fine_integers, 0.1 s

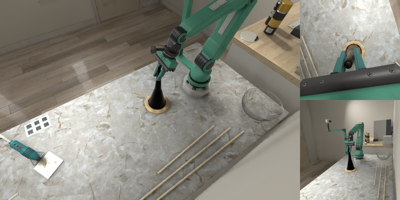R 301 -29 252, 43 -4 -90, -10 -100 0, 21. Camera 645 422 871, -32 -47 -82, -83 55 0
30061,-2872,25175,30417,-1466,6833,2142

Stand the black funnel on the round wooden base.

30034,-2863,25136,30423,-1466,6815,6042
